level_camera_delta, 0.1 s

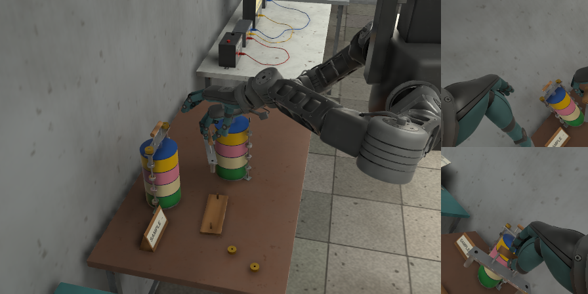R -44 852 1261, -43 90 -7, -89 -43 -16, 10, tips 15 33 124, 23 59 125, 5 58 125, -10 43 55. L -41 650 1042, -41 91 11, 79 41 -46, 96, tips 15 12 123, 21 -106 124, 4 -106 125, -13 -107 122. Base. Camera 1125, -1 58 81, 100 1 0

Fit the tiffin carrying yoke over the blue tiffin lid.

R517452537500476498490t502522491i499490496m500490495r500500500 L500500500500500500500t500500500 B500500500
